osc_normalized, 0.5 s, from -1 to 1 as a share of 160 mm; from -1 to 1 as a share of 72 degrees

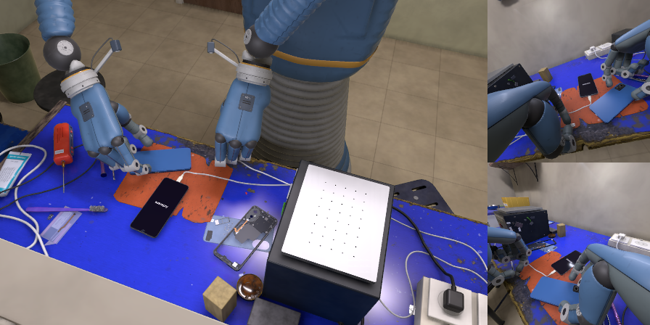R 661 -291 36, -23 45 -87, 90 43 -1, 38, tips 27 31 190, 27 119 192, 11 70 120, -18 64 106. L 586 -100 25, 6 -16 -98, -98 -21 -3, 0, tips 29 -59 176, 33 -88 179, 11 -72 101, -19 -69 90. Camera 1190 153 829, -59 -19 -79, -33 94 2

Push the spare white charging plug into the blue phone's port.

[0.000, -0.001, 0.000, 0.000, 0.000, 0.000, 0.51, 0.000, 0.000, 0.000, 0.000, 0.000, 0.000, 0.000, 0.000, 0.000, 0.000, 0.000, 0.000, 0.063, -0.255, -0.060, 0.032, 0.008, 0.058, 1.00, 0.000, 0.000, 0.000, 0.000, 0.000, 0.000, 0.000, 0.000, 0.000, 0.000, 0.000, 0.000]
